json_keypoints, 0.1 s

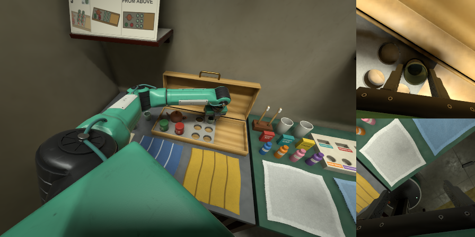R 512 -301 305, 0 0 -100, 0 -100 0, 110. L 651 292 48, 16 18 -97, 75 -66 0, 51. Base. Head 43 46. Camera 112 55 629, 51 47 -72, 68 -73 0
{"right": {"points": [512.6, -300.9, 425.4, 512.3, -235.9, 305.4, 512.3, -365.9, 305.4]}, "left": {"points": [632.1, 269.9, 164.1, 677.4, 268.1, 47.4, 624.3, 315.1, 47.6]}, "base": [0.0, 0.0, 0.000], "head": [0.749, 0.801]}

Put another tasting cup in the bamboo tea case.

{"right": {"points": [512.7, -301.0, 425.4, 512.4, -236.0, 305.4, 512.4, -366.0, 305.4]}, "left": {"points": [631.6, 270.0, 179.4, 676.9, 268.1, 62.8, 623.8, 315.1, 63.0]}}
